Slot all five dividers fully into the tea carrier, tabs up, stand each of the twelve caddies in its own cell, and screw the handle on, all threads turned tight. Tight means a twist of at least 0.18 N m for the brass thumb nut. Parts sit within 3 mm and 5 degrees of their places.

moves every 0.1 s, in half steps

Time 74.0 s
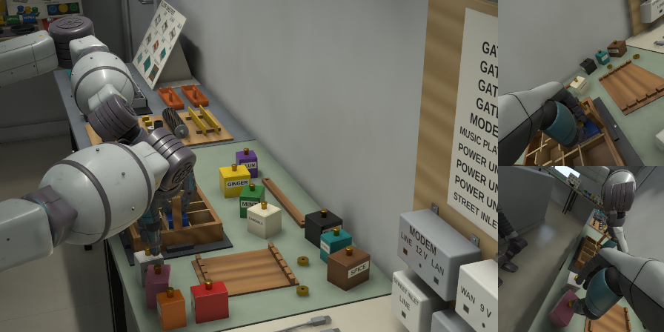C523 R445682577499600500475500597031t522532653i533584654m510583655e389625464 L448691636499600501405499467006t522455653i534429655m509429655e379618732

R488508539 Lt500499500i500501500m500501500
R481516562 Lt500501500i500499500m500499500
R477522573
R479524560 Lt500501500i500499500m500499500
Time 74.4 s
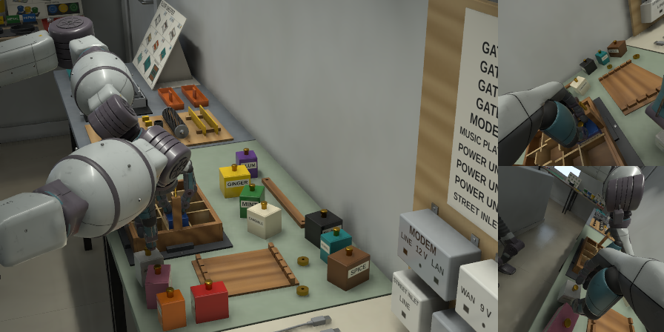C523 R441685589499600499475500597031t522532653i533584654m510583655e395625469 L448691636499600501406499467008t522456653i534428655m509428655e379618732

R489524535e516496515 L500502500t500502500i500498500m500498500
R494514515 L500486500t500504500i500496500m500496500
R499504504 L503466505t500508500i500492500m500491500
L515460535t500510500i500490500m500489500
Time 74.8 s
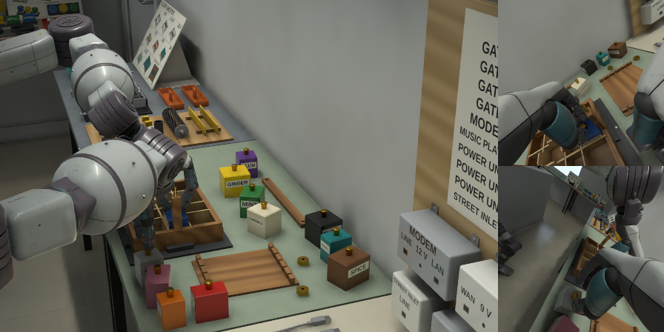C523 R439688594499600499475500597031t522532653i533584654m510583655e398624472 L449688636499600501405499467016t522460653i534424655m509424655e378616733

L528466569e464482539
L540478597500498502500m500496500e456488548
L545486608e454502552
L548492612500498500500e454508550
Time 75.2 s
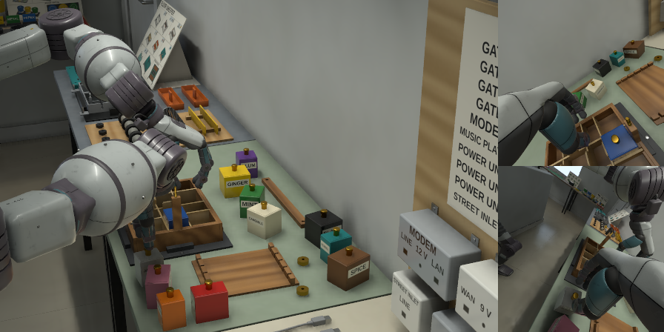C523 R439688594499600500475500597031t522532653i533584654m510583655e398625471 L455683652498600501406498467031t521467653i534416655m509416655e370614742

L548496612e455506546
L546500610500498498500e460506538
L546498610500498498500
L548500610
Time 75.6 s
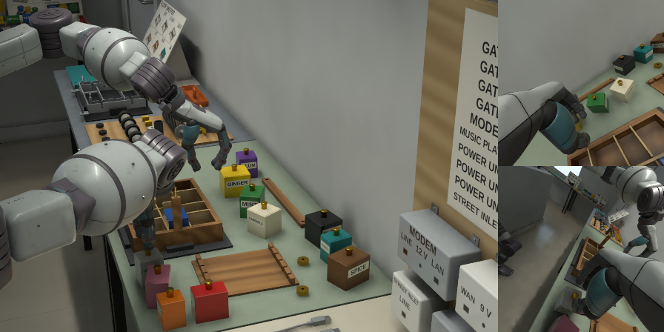C523 R439688594499600500475500597031t522532653i533584654m510583655e398624471 L465682676498600500406498466031t521468653i534416655m509416655e361616751

L548504610500498498500e474512524
L546506612e477506521
L546504610500498498500
L546506610
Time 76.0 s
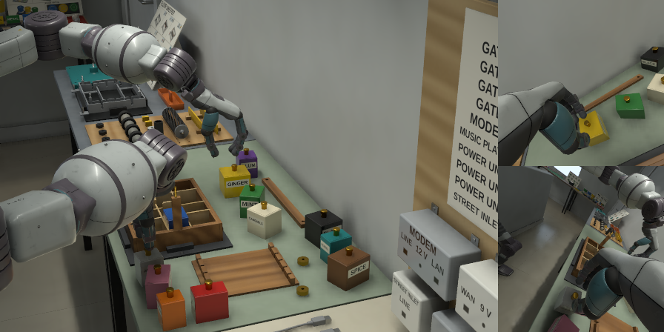C523 R439688594499600500475500597031t522532653i533584654m510583655e398625471 L477683703498600500407498464031t521468653i534416655m509416655e356619756

L547510608500498498500
L545516604e497512504
L540520595
L528518567502498498500
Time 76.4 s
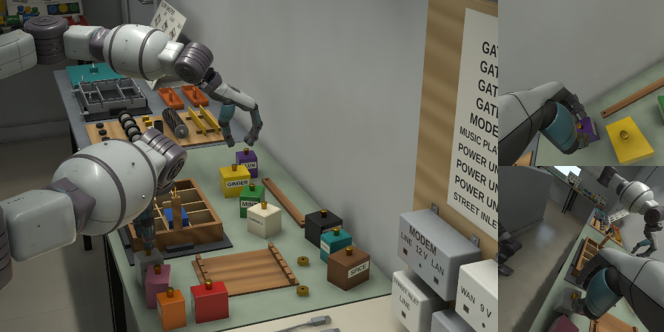C523 R439688594499600500475500597031t522532653i533584654m510583655e398624471 L487686725498600500407498464031t521468653i534416655m509416655e355622757

L516520539
L508512515
hold
hold
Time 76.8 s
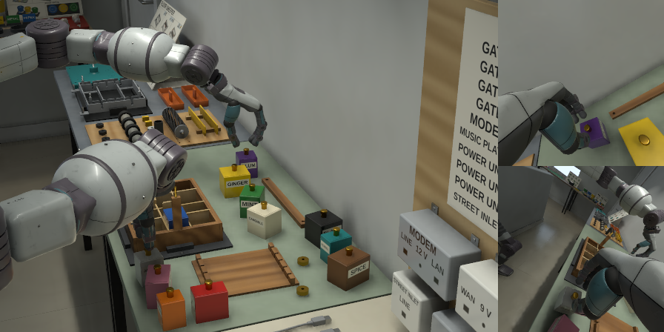C523 R439688594499600500475500597031t522532653i533584654m510583655e398624471 L489689731499600500407499463031t521468653i534416655m509416655e356624756

L500500500500500500500
hold
hold
R500508500t500503500i500499500m499497499
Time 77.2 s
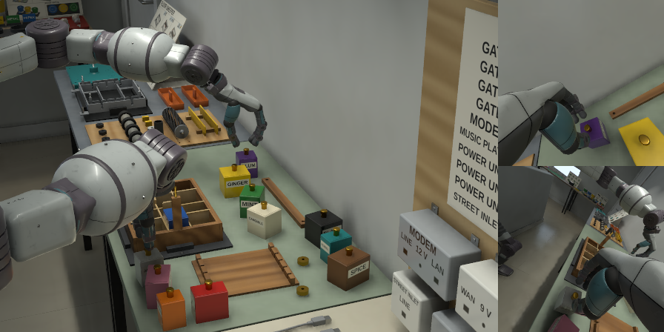C523 R439688594499600500475500597031t522532653i533584654m510583655e398624471 L489689731499600500407499463031t521468653i534416655m509416655e356624756

R500518500t500506500i500496500m499494500
R500522500m500494500
R500522500t500505500i500496500m500495500
R500520500t500505500i500496500m500494500
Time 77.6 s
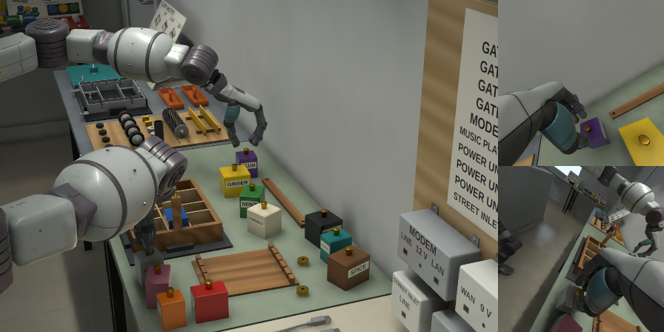C523 R439692594499600500475500597021t522538653i533580654m509577655e398626472 L489689731499600500407499463031t521468653i534416655m509416655e356624756

R500518500i500496500m500494500
Rt500505500i500495500m500495500
Rt500505500i500495500m500494500
R500500500t500505500i500495500m500494500
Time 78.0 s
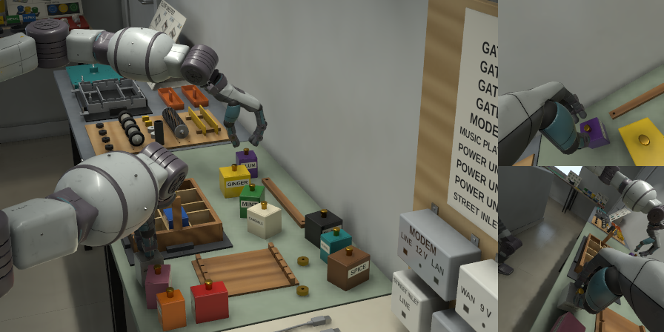C523 R439695594499600500475500597010t522543654i533575655m509571655e398627472 L489689731499600500407499463031t521468653i534416655m509416655e356624756

Rt499500500i500495500m500499500
Ri500497500
Rt500505498i500499499m500497498
Rt500508498m500496498
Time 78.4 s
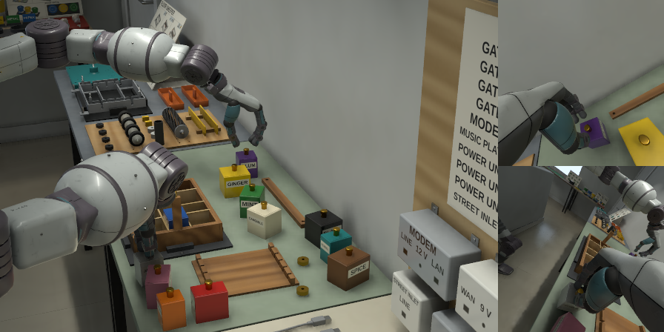C523 R439695594499600500475500597008t522542654i533572655m509570655e398627472 L489689731499600500407499463031t521468653i534416655m509416655e356624756

Rt500507499m500496499
Rt500505499
R500496500
R500480502e500488498
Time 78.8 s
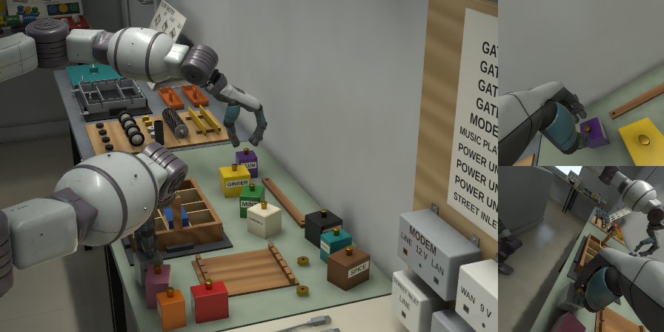C523 R439694594499600500475500597006t522544654i534573654m509569655e398627472 L489689731499600500407499463031t521468653i534416655m509416655e356624756

R499456506500504500500e498482502
R498428524500514500500e501472504
R497412544500526500500i500498500e508468511
R497414572500540500500t500505498i499497499e520456525
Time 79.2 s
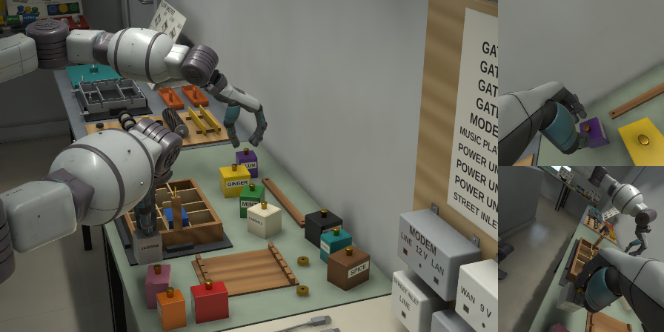C523 R439680599499600500485500599006t522544654i534573654m509568655e399621473 L489689731499600500407499463031t521468653i534416655m509416655e356624756

R494430592500552500500t500506498e532450541
R495450600500556498500e539446552
R495464598500556498500e540440559
R494476594502554498500
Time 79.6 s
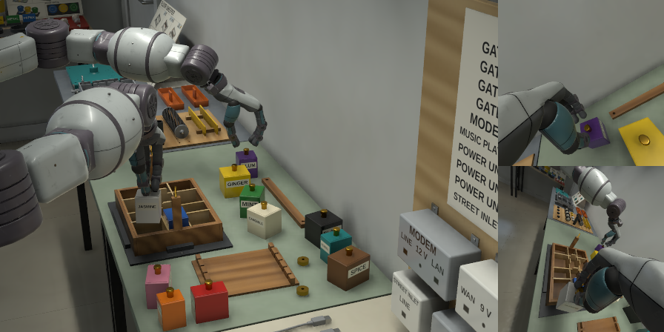C523 R439669619499600499525501597005t522545653i533573654m509568655e407609484 L489689731499600500407499463031t521468653i534416655m509416655e356624756

R494484594502554498500e549458578
R496488594500554498500e561488592
R497494603500560498500e572508614
R497502613500566498500e576508641
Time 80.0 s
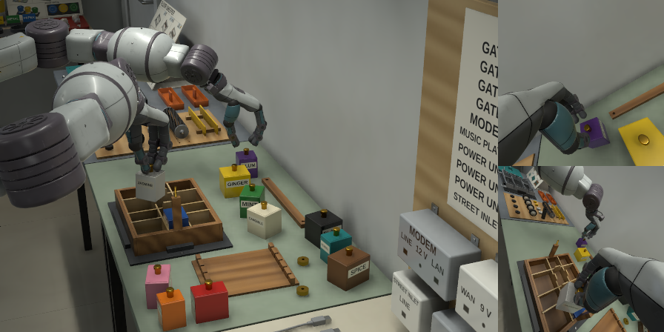C523 R438665640498600499563502578005t522545653i533573654m509568655e420604504 L489689731499600500407499463031t521468653i534416655m509416655e356624756

R496506619501566496500e575522659
R495510616501564496500e565530672
R493520612498564498500
R496528609498562498500
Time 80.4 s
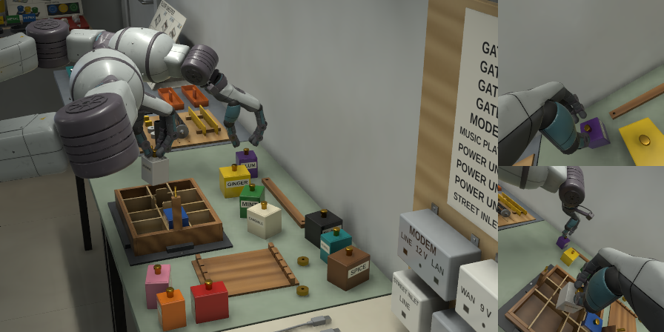C523 R437667665498600500592502539005t522545653i533573654m509568655e433608540 L489688731499600500407499463031t521468653i534416655m509416655e356624756

R495536586498548498500
R496536552498530498500
R499526522498514498500
hold
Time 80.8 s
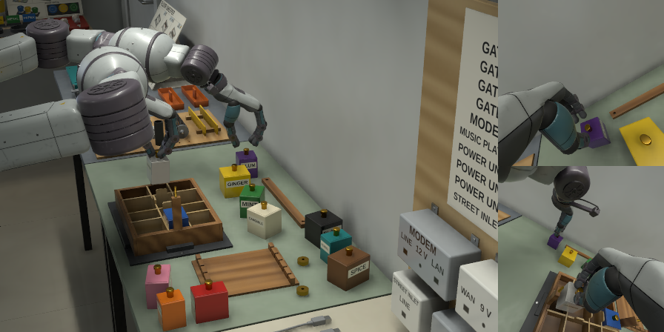C523 R436674678499600499599501514005t522545653i533573654m509568655e436610562 L489689731499600500407499463031t521468653i534416655m509416655e356624756

R500502498500502498500
Rt500504499
R500502502
R497504506498500498500e499494510
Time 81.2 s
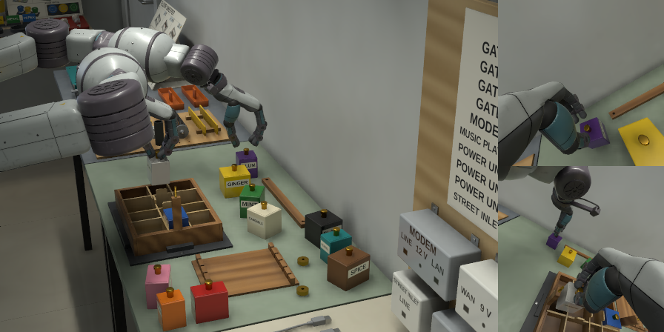C523 R436674678500600499599500513006t522544653i533573654m509568655e436610562 L489689731499600500407499463031t521468653i534416655m509416655e356624756

R494506511497504493500e496486528
R492508513497506491500e497492532
R494510511497506493500
R497514508497504495500
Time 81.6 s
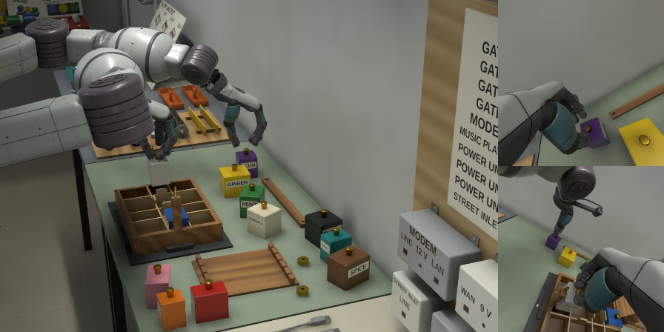C523 R435676680504600497599496510006t522544653i533573654m509568655e435609568 L489688731499600500407499463031t521468653i534416655m509416655e356624756

R498520502
R500522498
R501524496
R501522496
